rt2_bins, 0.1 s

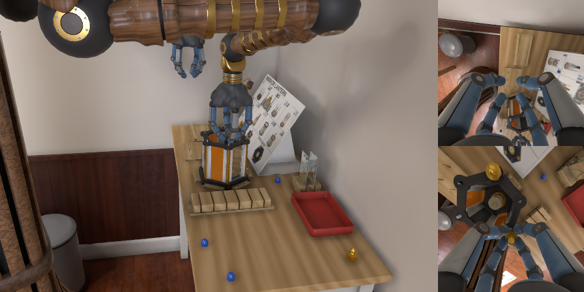R 576 -53 198, 0 0 -100, -45 -89 0, 20, tips 0 -19 178, 20 0 178, 0 20 179, -19 0 179. L 678 347 300, 0 -1 -100, 92 40 0, 39, tips 0 29 179, 29 0 179, 0 -29 179, -29 0 178. Camera -123 -893 694, 55 71 -44, 80 -60 3

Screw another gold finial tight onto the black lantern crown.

0 127 128 126 128 128 126 249 128 128 128 128 128 128 128 128 128 128 128 128 128 128 128 128 128 128 204 128 128 128 128 128 128 128 128 128 128 128 128
